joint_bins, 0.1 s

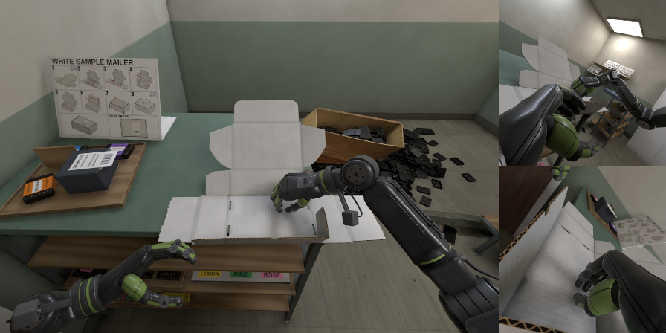R joints 38 33 -34 101 77 -72 -46, 475 -85 870, 18 17 -97, 11 97 19, 8, tips 14 35 124, 21 58 126, 4 58 125, -13 59 122, -28 60 109. L joints -25 13 22 130 105 -74 -4, 262 130 932, -15 -96 -24, -92 23 -32, 54, tips 15 -12 125, 21 -81 125, 4 -82 125, -12 -82 122, -28 -84 109. Torso joints 383. Base. Head 1 42. Camera 99 2 1359, 75 2 -67, 2 -100 0

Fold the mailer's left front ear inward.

128 128 128 128 128 128 128 49 128 128 128 128 128 128 128 128 128 128 128 128 128 128 128 130 128 121 117 128 131 117 145 128 128 128 128 128 128 128 128 128 128 128 128 128 128 128 128 128 128 128 128 128
